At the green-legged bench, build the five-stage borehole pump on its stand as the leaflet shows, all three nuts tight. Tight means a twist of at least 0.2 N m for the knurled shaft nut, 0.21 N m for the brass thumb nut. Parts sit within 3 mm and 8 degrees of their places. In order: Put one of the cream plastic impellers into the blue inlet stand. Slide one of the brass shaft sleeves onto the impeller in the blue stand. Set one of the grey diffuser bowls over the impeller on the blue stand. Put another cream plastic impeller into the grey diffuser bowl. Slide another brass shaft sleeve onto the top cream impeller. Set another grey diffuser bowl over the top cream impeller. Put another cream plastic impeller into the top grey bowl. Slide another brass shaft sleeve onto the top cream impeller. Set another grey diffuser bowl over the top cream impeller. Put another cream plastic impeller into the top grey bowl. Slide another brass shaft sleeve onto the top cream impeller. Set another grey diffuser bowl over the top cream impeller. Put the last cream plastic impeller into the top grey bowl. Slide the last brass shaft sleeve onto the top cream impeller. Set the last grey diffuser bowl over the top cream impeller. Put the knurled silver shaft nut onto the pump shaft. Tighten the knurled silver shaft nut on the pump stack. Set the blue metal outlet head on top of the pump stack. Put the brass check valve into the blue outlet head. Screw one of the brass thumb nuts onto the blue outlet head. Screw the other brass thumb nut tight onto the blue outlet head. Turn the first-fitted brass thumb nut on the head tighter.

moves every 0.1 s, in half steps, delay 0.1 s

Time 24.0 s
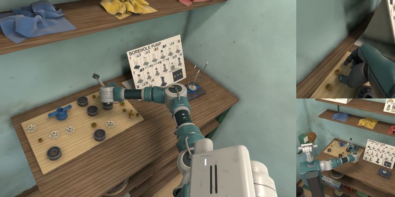C547 R463709450448577537558500581015t515526624i515568625m507544574r490540566l478539560e552654394

hold
R503498498
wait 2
R494508502
R484518509
R477528512501500502500
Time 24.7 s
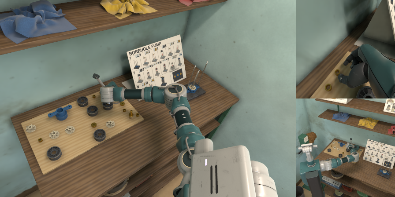C547 R462710451448577537558500581015t515526624i515568625m507544574r490540566l478539560e552654394

R478530514
R486530508
R494524502
R502512499
hold
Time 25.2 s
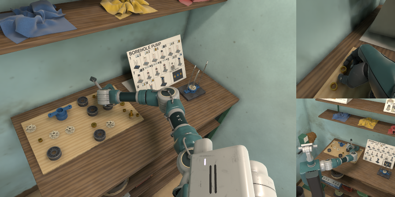C547 R458718454448577537558500581015t515526624i515568625m507544574r490540566l478539560e545659392

hold
Rt499502500i500498500
Rt499504500i500496500
hold
Rt499505500i500495500
Rt500505500i501495500
hold
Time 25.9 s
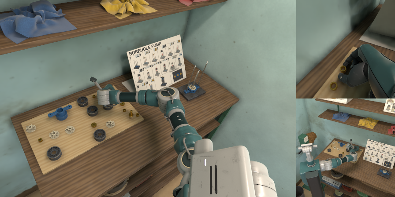C547 R458718453447576537558500581011t516528624i515564625m507544574r490540566l478539560e545659392

Rt499505500i500495500
Rt499502500i500499500
Rt500506498i501495498m500499499r500500499l501500499
Rt500511497i501491497m500500497r500500497l501500497
Ri501491497
